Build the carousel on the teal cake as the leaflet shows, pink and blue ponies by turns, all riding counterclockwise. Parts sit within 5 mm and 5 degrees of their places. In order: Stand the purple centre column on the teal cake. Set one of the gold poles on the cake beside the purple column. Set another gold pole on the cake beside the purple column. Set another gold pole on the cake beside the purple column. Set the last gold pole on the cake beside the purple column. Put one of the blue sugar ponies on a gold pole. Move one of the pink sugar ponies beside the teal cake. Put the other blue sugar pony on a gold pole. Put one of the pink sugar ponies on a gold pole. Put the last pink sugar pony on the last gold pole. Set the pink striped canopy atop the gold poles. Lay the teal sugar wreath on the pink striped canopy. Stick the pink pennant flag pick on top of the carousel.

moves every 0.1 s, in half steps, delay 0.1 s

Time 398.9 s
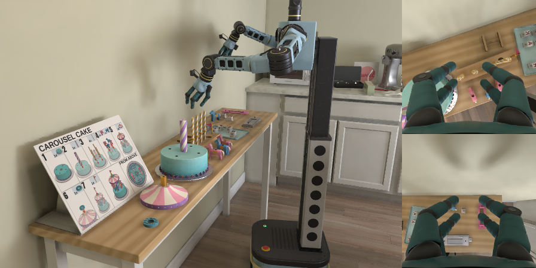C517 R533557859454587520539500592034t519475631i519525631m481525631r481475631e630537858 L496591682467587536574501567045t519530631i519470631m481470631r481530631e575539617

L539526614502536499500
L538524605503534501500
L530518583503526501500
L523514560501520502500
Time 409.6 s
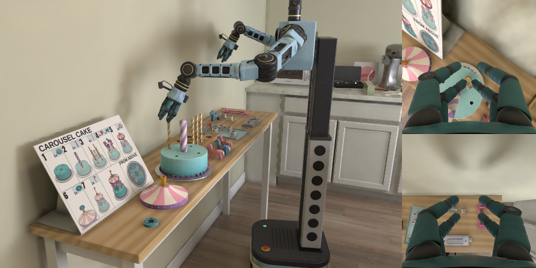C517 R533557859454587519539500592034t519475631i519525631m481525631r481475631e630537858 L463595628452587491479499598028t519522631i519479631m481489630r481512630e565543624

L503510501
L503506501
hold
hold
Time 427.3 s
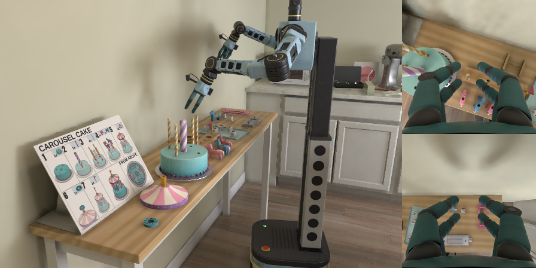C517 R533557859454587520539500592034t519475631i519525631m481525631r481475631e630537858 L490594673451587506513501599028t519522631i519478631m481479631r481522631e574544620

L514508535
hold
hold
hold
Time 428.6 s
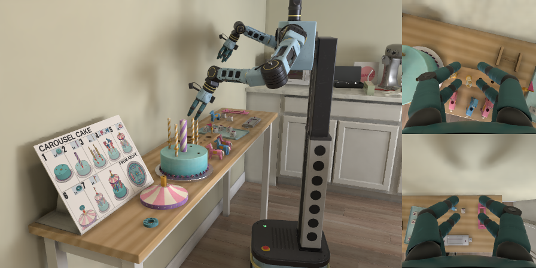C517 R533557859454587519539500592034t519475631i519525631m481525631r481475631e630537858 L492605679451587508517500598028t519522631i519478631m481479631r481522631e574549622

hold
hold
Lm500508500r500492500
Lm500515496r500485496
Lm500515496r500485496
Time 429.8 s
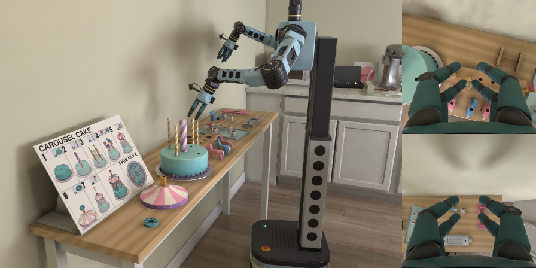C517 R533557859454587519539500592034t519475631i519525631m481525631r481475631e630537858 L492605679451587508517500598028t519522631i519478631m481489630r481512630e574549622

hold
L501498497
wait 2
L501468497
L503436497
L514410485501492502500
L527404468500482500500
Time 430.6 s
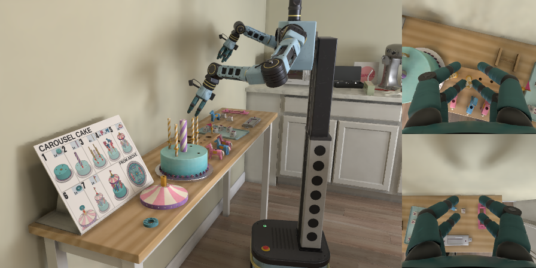C517 R533557859454587519539500592034t519475631i519525631m481525631r481475631e630537858 L493594678451587508515500599028t519522631i519478631m481489630r481512630e574546621

L538410438500474500500
L542420412500468500500
L533436387500466500500
L520450375499466498500
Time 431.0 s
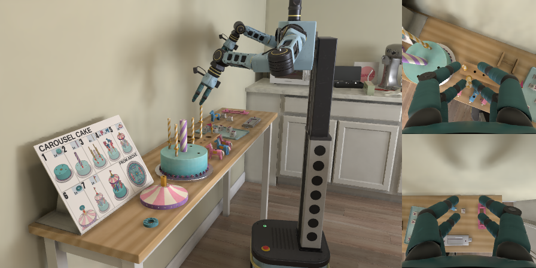C517 R534557859454587519539500592034t519475631i519525631m481525631r481475631e630537858 L499581663450586499497500600028t519522631i519478631m481489630r481512630e581531612

L505464367499466498500
L494474365499466498500
L485482364500464500500
L481492363500464500500
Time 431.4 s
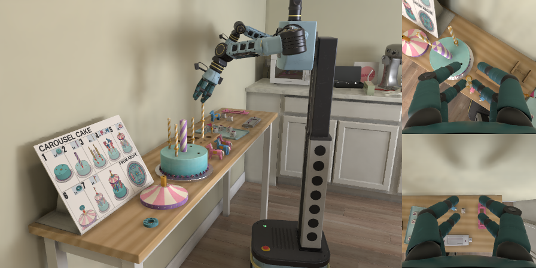C517 R533557859454587519539500592034t519475631i519525631m481525631r481475631e630537858 L498577639452587489476499597028t519522631i519478631m481489630r481512630e589514608

L481504363500464500500
L483516369500466500500
L489524388498472501500
L494526415498478501500
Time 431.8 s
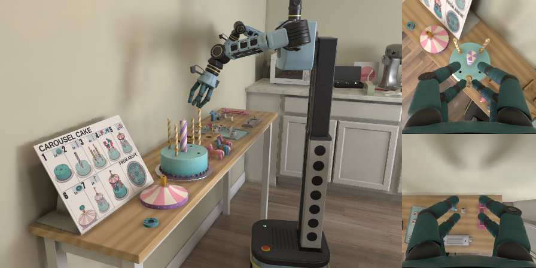C517 R533557859454587519539500592034t519475631i519525631m481525631r481475631e630537858 L495579620454587481460499592028t519522631i519478631m481489630r481512630e590510608

L500518449498486501500
L503510478
hold
hold
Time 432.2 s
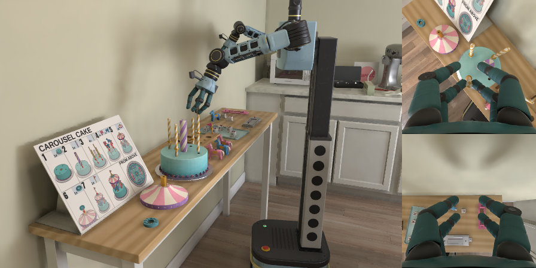C517 R533557859454587519539500592034t519475631i519525631m481525631r481475631e630537858 L495582613456587478454499589028t519522631i519478631m481489630r481512630e590511608

hold
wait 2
L503502501
L504506501
L504510501
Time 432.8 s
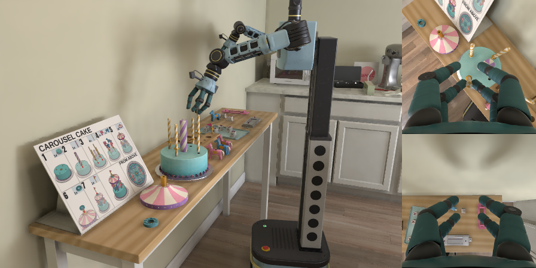C517 R533557859454587520539500592034t519475631i519525631m481525631r481475631e630537858 L495582613456587478454500589028t519522631i519478631m481489630r481512630e590511608

L504510501
L504512501
L503512501
L502512499
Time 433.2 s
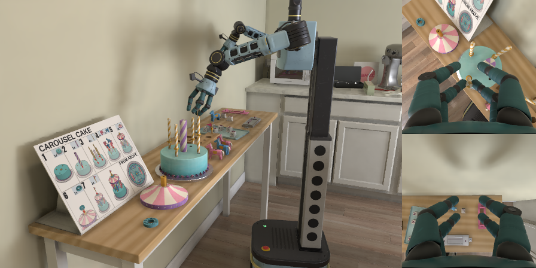C517 R533557859454587519539500592034t519475631i519525631m481525631r481475631e630537858 L495585613456587478454500589028t519522631i519478631m481489630r481512630e590512608

L502512499
L504512499
L504514501
L503514501
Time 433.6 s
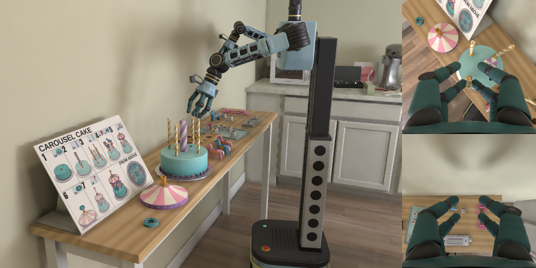C517 R533557859454587519539500592034t519475631i519525631m481525631r481475631e630537858 L495587613456587477454500589028t519522631i519478631m481489630r481512630e589513608

L503512501
L503512501
L502512499
L502512499
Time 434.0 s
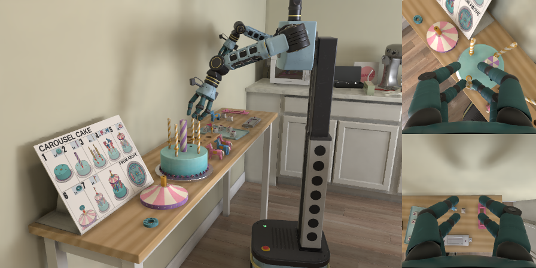C517 R533557859454587519539500592034t519475631i519525631m481525631r481475631e630537858 L495590613456587478454500589028t519522631i519478631m481489630r481512630e589514608

L502512499
L503512501
L503512501
L503512501
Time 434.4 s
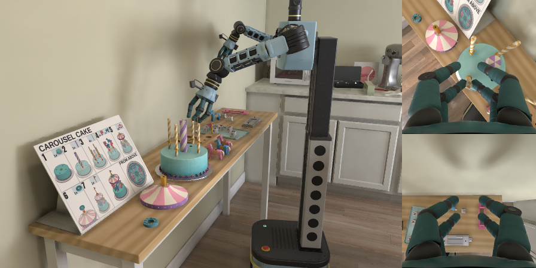C517 R533557859454587519539500592034t519475631i519525631m481525631r481475631e630537858 L495592613456587478454500589028t519522631i519478631m481489630r481512630e588516608

L502512499
L504512499
L504512499
L504512499
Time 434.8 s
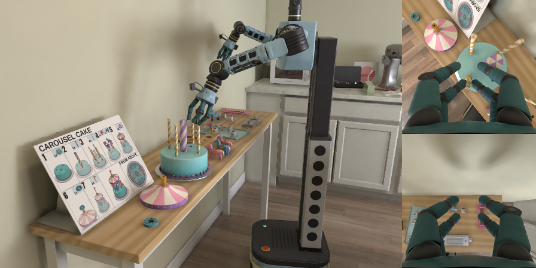C517 R533557859454587519539500592034t519475631i519525631m481525631r481475631e630537858 L495594613456587478454500589028t519522631i519478631m481489630r481512630e588517609

L503514501
L503510501
L503506501
hold
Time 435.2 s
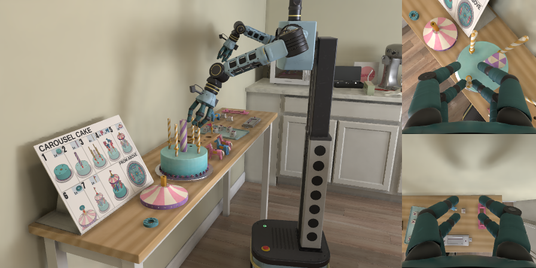C517 R533557859454587519539500592034t519475631i519525631m481525631r481475631e630537858 L495596613456587478454500589028t519522631i519478631m481489630r481512630e588518609

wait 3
Lm500507497r500492497
Lm500501500r500500501
Lt500502500i500498500m500498500r500502500
Lt500504500i500496500m500496500r500504500
L502500499t500501500i500498500
Li500499500
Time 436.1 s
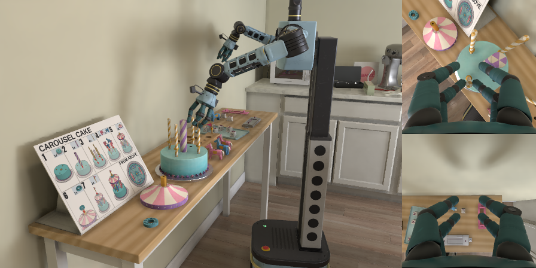C517 R533557859454587519539500592034t519475631i519525631m481525631r481475631e630537858 L495596613456587478454500589033t519525631i519475631m481485630r481515630e588518609

Lt500499500m500492501r500507501
Lm500492501r500508501
Lm500493501
Lm500495500r500505500
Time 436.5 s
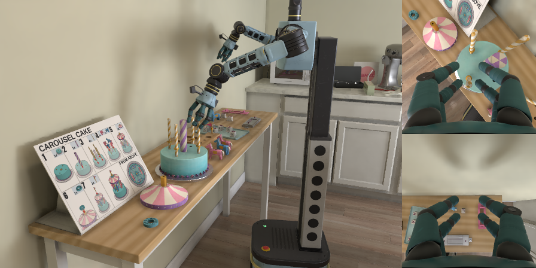C517 R533557859454587519539500592034t519475631i519525631m481525631r481475631e630537858 L495596613456587478454500589032t519524631i519475631m481478631r481522631e588518609

Lm500497500
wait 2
L502470499500502500500i500501500
L501442504500504500500t500494498i500511497m500510498r500490498
L501428521500510500500t500498500i500502500m500502500r500498500
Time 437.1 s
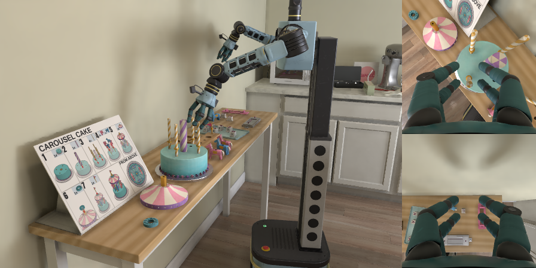C517 R533557859454587520539500592034t519475631i519525631m481525631r481475631e630537858 L495592613455587478455500589029t519523631i519477631m481477631r481523630e588516608

L498436545500516500500t500491498i500514496m500514497r500487497
L493460578500524500500t500501501i500497501m500498501r500502501
L488486606500530500500t500502501
L485508623500532500500
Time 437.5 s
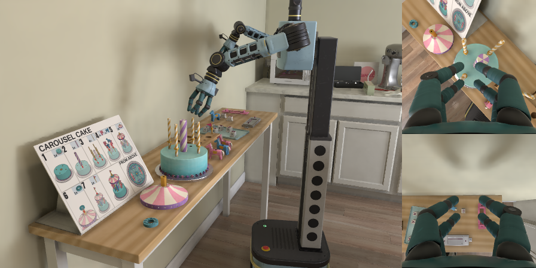C517 R534557859454587520539500592034t519475631i519525631m481525631r481475631e630537858 L493584625453587483467500594022t519520630i519482630m481482630r481519630e588515609

L485522628500534500500
L486530627500534500500
L486534625501534502500
L487536623501532502500
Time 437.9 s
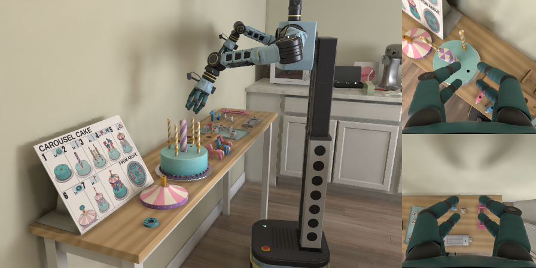C517 R533557859454587520539500592034t519475631i519525631m481525631r481475631e630537858 L490589647451587493486501599027t519522631i519478631m481479631r481521631e582531612

L488538618501532502500
L489532599501526502500
L494524574500520500500
L497514541502512499500
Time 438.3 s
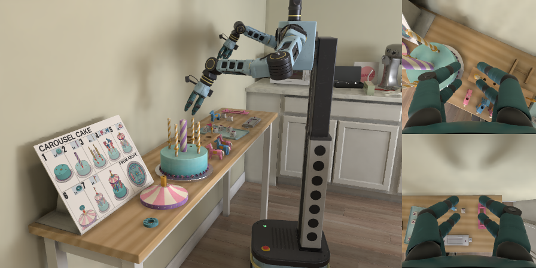C517 R533557859454587519539500592034t519475631i519525631m481525631r481475631e630537858 L487595665450587500502501600027t519522631i519478631m481479631r481521631e576543618

hold
hold
hold
hold
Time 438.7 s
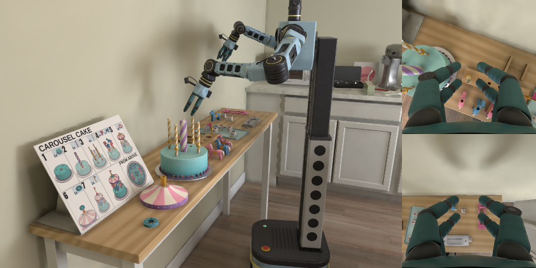C517 R534557859454587519539500592034t519475631i519525631m481525631r481475631e630537858 L487596667451587502505500600027t519522631i519478631m481479631r481521631e575544619

L502520499
L502542499
L502552499
L501544497
